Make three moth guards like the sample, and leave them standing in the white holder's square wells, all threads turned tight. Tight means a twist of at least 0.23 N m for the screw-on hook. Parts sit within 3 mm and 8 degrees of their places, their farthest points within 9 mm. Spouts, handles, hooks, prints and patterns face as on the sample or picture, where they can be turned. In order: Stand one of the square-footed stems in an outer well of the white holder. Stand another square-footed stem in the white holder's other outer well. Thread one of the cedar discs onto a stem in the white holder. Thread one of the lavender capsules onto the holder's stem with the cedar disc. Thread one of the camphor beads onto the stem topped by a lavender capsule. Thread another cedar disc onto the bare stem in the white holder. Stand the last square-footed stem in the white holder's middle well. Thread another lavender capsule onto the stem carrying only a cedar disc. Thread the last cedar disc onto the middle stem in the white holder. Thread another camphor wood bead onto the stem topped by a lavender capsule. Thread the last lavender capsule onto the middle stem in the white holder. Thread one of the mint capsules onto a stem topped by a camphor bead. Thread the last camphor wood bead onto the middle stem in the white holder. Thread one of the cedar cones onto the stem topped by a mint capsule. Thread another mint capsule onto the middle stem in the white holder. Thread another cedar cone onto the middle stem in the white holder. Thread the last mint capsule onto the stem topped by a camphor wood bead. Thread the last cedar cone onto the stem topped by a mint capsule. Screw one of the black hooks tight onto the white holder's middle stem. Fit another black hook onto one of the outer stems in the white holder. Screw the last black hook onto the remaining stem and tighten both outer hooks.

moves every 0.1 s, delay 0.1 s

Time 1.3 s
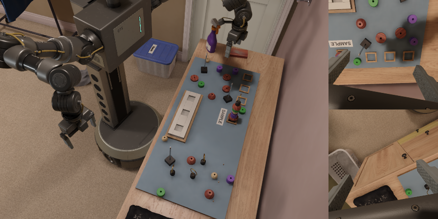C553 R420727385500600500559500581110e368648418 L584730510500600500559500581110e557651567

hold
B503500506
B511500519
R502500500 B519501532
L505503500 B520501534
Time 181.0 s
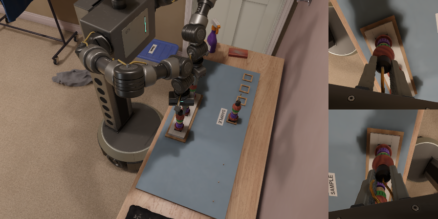C553 R518761437500600500401500512023e469671406 L536761484500600500539500408023e550660537

R500501500500527500500 L500500500500557500500
R500501500500527500500 L500500500500557500500e490490497
R500501500500528500500e500500500 L500500500500557500500
R501501500500528500500e501493504 L500500500500558500500
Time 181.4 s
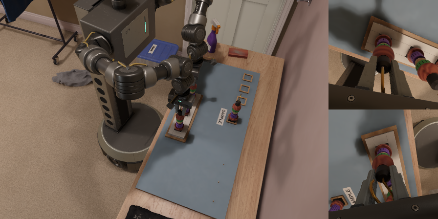C553 R518761437500600500413500550023e469672405 L536761484500600500458500409023e546656536

R500500500500527500500 L500500500500558500500
R500500500500527500500e500497501 L500500500500558500500e497497499
R500501500500528500500 L500500500500558500500
R501500500500527500500 L500500500500557500500e500500500
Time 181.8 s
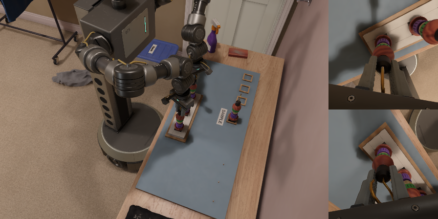C553 R518761437500600500439500579023e469670406 L536762484501600500405500470023e544653535

R500500500500527500500 L500500500500557500500
R500500500500526500500 L501500500500557500500e499499500
R500500500500527500500 L500500500500557500500e502502501
R500500500500527500500e500499501 L500500500500557500500
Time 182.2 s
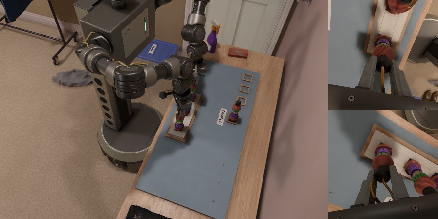C553 R518761436500600500474500597023e469672405 L536762484500600500413501550023e544653535

R500500500500527500500e500492504 L500500501500558500500e502502500
R500500500500527500500 L500500501500558500500
R500500500500527500500 L500500500500557500500e502502500
R500500500500527500500 L500500500501558500500
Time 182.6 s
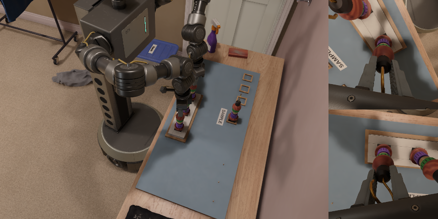C553 R518761436500600499509501600023e469670406 L536762484500600499469501595023e544653535

R500500500500526500500e500501499 L500500500501557500500
R500500500500525500500 L500500500500554500500
R500500501500523499500e501521492 L500500501500549500500
R500500501500517499500e502531489 L500500501500536500500
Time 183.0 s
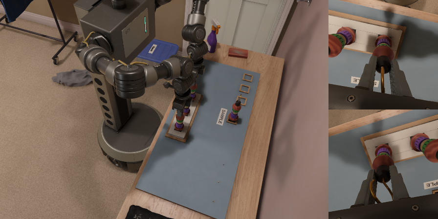C553 R518761437500600499548501588023e470674405 L536762484500600500554500584023e541651534

L500500500500517500500
hold
R500500500500500500500
R500500501500500500528 L500500501500500500528
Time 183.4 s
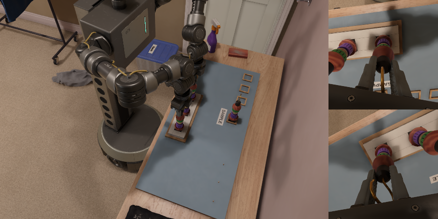C553 R518761436500600500554500584023e470679403 L536762484500600500566500575023e540650534

R500500500500497500500 L500500500500497500500
R500500500500492500500e500493503 L500500500500492500500
R500500500500478500500e499481507 L500500500500478500500
R500499501500461500500e499479508 L500500501500461500500
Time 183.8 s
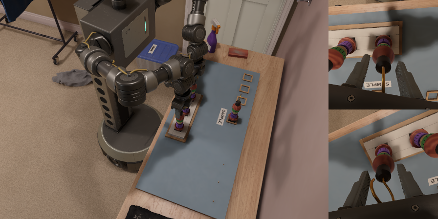C553 R518761436500600500541501591051e470675404 L536762484500600500554500584051e541651534

R500499501500449500500 L500499501500449500500
R500500501500446500500e499492503 L500500500500446500500
R500500499501445500500 L500500499500445500500
R500500499500445500500 L500500499500445500500
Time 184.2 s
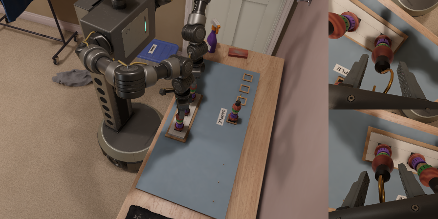C553 R518761437500600499477501597051e469672405 L536762484500600500491500600051e544653535

R500500500500446500500e500493504 L500500500500446500500
R500500501500445500500 L500500501500446500500
R500499501500446500500 L500500501500446500500
R500500500500446500500 L500500500500445500500
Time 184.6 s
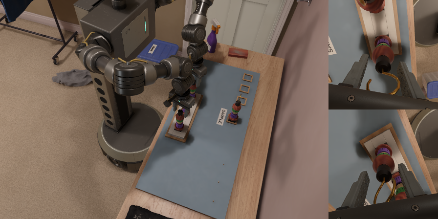C553 R518761437501600500410501543051e469669407 L536762484500600500417500556051e549659537

R500500500500445500500 L500500500500445500500e507508501
R500500500500445500500 L500500500500445500500
R500499500500445500500 L500500500500445500500
R500500500500445500500 L500500500500445500500
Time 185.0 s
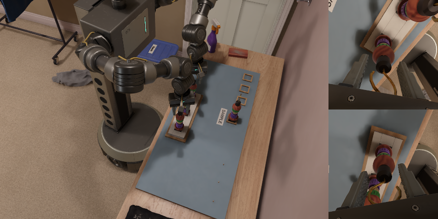C553 R518761436500600500406500465051e469667408 L536762484500600500402500479051e553663537

R500500500500446500500 L500500500500446500500e505508501
R499500500500445500500 L500500500500445500500
R499499500500445500500e500491505 L499500501500445500500
R500499501500446500500 L499500501500446500500
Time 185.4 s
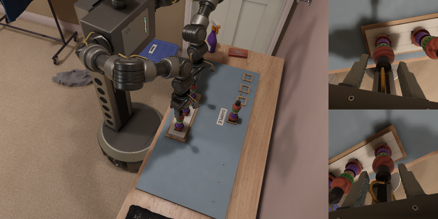C553 R518761436500600500459500409051e469664409 L536762484500600500446500416051e555667538

R500500501500446500500 L500500500500446500500
R500500500500445500500e500493505 L500500500500445500500
R500500499501445500500e500499501 L500500500501445500500
R500500500500445500500 L500500500501445500500e502506499
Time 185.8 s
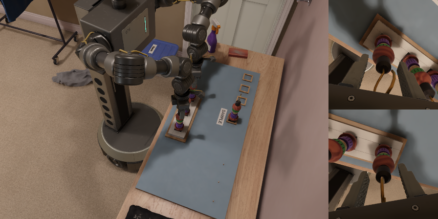C553 R518761437500600500536500407051e469662411 L536762484500600500522500403051e558671538

R500500500500446500500 L500500500500446500500e499497501
R500499500500445500500e501498502 L500500500500446500500
R500499501500445500500 L499499501500445500500e499498500
R500500500500445500500e500501500 L499500500500445500500e499498500
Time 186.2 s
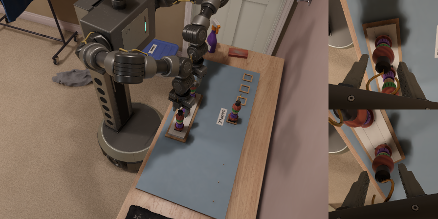C553 R518761437500600500592500460051e469661411 L536762484500600500585500447051e558671538

R500500500500445500500e500505497 L500500500500445500500
R500500500500446500500 L500500500500446500500
R500500500500446501500 L500500500500446500500e500500500
R500500500500445501465 L500500500500445500466e498497499
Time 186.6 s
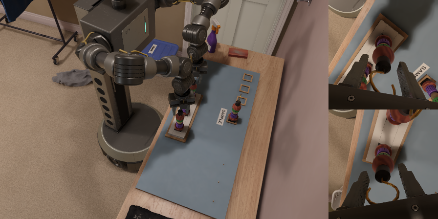C553 R518761436500600500593500537051e470661412 L536762484500600500597500523051e558672538

R499500501500456500500 L500499501500456500500
R499500500500475500500 L500500500500475500500
R500500499500490500500 L500500500500490500500
R501500500500500500500 L500500500500499500500
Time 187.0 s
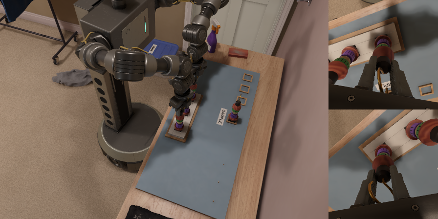C553 R518761437500600499569501572024e470660413 L536762484500600500579500561023e558672538

R500500500500512500500e500499501 L500500500500512500500
R500500500500525500500 L500500500500526500500
R500500500500538500490 L500500500500539500490e496492500
R500500500500550500500 L500500500500549500500
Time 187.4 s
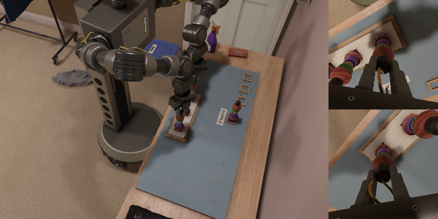C553 R518761437499600500588501547023e470661412 L536762484500600500595500533023e557671538

R500500500500555500500 L500500500500555500500
R500500500500557500500 L500500500500557500500e494489499
R500500501500557500500 L499500500500557500500
R500500501499557500500e499505496 L499500500500557500500
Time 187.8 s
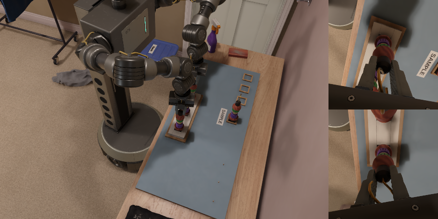C553 R518761436499600500595501467023e469664409 L536762484500600500589500454023e555667538

R500500501499557500500 L500500500500557500500e493489499
R500500500500557500500 L500500501500557501500
R500500500500557499500 L500500501500557501500
R500500500500557499500 L500500500501557500500e490489498
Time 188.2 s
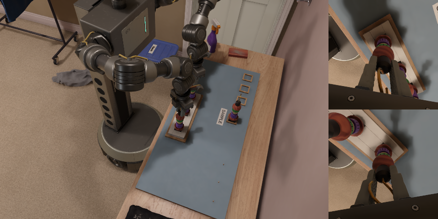C553 R518761436499600500549501413023e469666408 L536762484500600500536500407023e553663537

R500500501500557500500e499505497 L499500500501557500500
R500500501500557500500 L500500501500557500500
R500500501500557500500 L500500501500557500500
R500500501500558500500 L500500501500558500500e489489497
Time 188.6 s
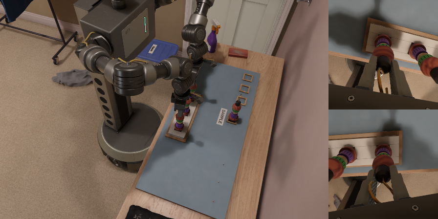C553 R518761436500600500469500405023e469669407 L536762484500600500455500410023e550659537

R500500500500558500500 L500500501500558500500
R500500500500557500500e500505498 L500500500500557499500
R500500500500557500500e500496502 L500500500500557499500
R501500501500557500500e500494503 L501500500500557500500e495496498
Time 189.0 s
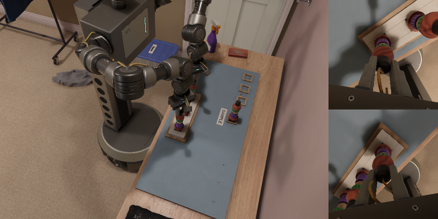C553 R518761436500600500405500468023e469671405 L536762484500600500402500483023e544654535

R501500501499558500500 L501500501500557500500
R501500501499558500500 L501500501500558500500e500500500
R500500500500557499500e499498500 L500500500500557500500e501501500
R500500499500558499500e498495501 L500500500500558500500e502502500
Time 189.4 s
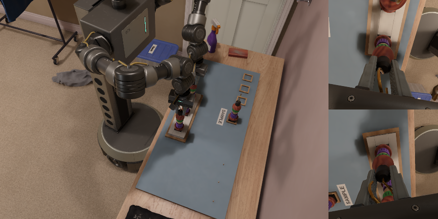C553 R518761437500600500413500549023e469671406 L536762484500600500421500561023e544654535

R500500500500557499500 L500500500500557500500e501501500
R500500500500557500500 L500500500500557500500
R500500500500557500500e501500500 L500500500500557500500e500500500
R500500500500558500500e500495503 L500500500500558500500
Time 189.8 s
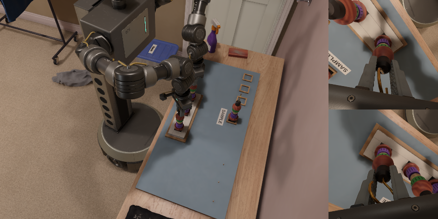C553 R518761436500600500477500597023e469671405 L536762484500600500492500600023e544653535

R500500500499548500500 L500500500500548500500
R500500501499534500500 L500500500500535500500
R500500500500526500500 L500500500500526500500
R500500500500522500500 L500500500500522500500
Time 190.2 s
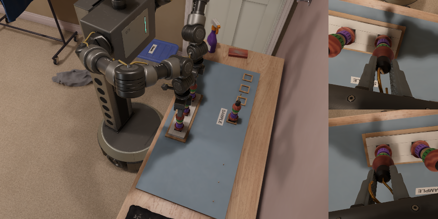C553 R518761437500600499528501596023e470671406 L536762484500600500543500591023e542652535

R500500501500522500500e501516493 L500500500500521500500
R500500501500518500500e502529489 L500500500500517500500
R500500500e501524491 L500500500500509500500
R500500499e500511496
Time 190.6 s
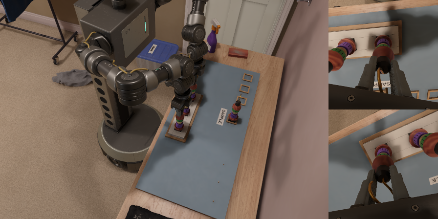C553 R518761437499600500554501584023e470680403 L536762484500600500566500575023e540651534

R500500500500500500500
hold
hold
hold
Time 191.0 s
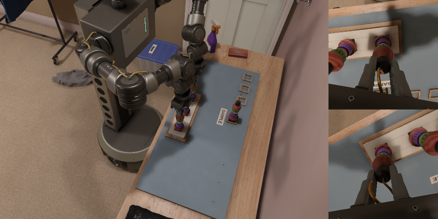C553 R518761437500600499554501584023e470681402 L536762484500600500566500575023e540651534

R500500500500495500528e499493502 L500500500500496500528
R500500500500489500500e498485504 L500500500500488500500
R500500501500477500500e498475508 L500500501500471500500
R500499501500467500500e498472510 L500500501500455500500
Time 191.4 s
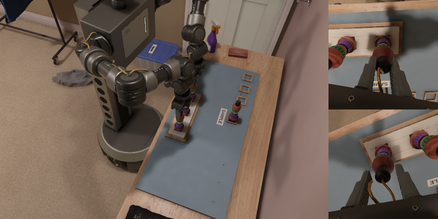C553 R518762437500600499539501592051e470675404 L536762484500600500549500587038e541652534

R500499500500462500500 L500500500499447501500
R500500500500461500500e498491503 L500500500499446500500
R500500500501460500500 L500500500500445500500
R500500499500460500500 L499500500500445500500
